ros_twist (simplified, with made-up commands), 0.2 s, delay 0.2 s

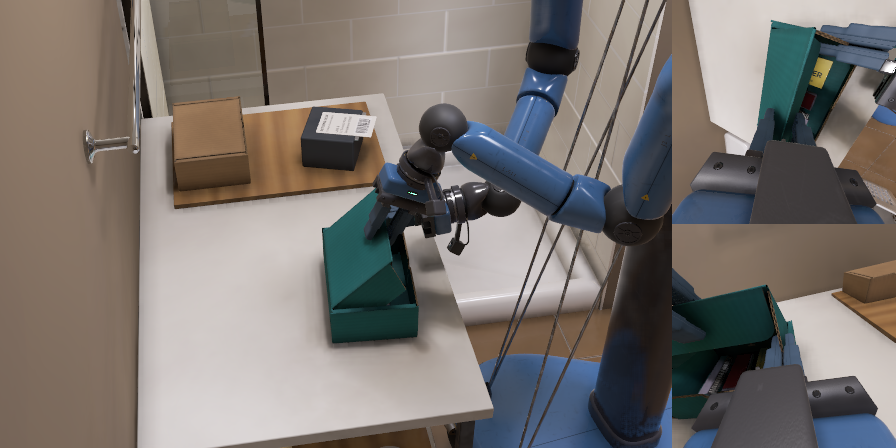R 436 -101 943, 98 -17 -12, -18 -98 -2, 6. L 467 -3 1001, 44 -7 -90, -88 15 -45, 28. Base. Camera 866 1162 2057, -20 -74 -64, -96 29 -3

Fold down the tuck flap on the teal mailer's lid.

right_twist: {linear: {x: 0.000, y: 0.000, z: 0.000}, angular: {x: 0.00, y: 0.00, z: 0.00}}
right_gripper: {position: 0.026}
left_twist: {linear: {x: 0.003, y: 0.001, z: 0.001}, angular: {x: 0.00, y: 0.00, z: 0.00}}
left_gripper: {position: 0.027}
cmd_vel: {linear: {x: 0.000, y: 0.000}, angular: {z: 0.00}}
